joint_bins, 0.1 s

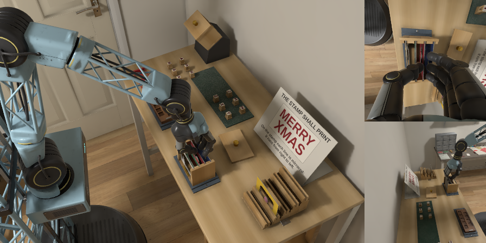R joints -18 6 -29 121 10 44 -30, 590 -71 129, 19 4 -98, 96 20 19, 5, tips 0 -15 175, 30 13 178, 0 13 178, -30 13 178. Torso joints 405. Base. Camera 436 -848 1163, 9 66 -75, 97 -22 -7

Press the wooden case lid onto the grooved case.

127 127 129 126 125 128 125 29 128 125 128 128 131 128 128 131 128 128 131 128 128 128 128 128
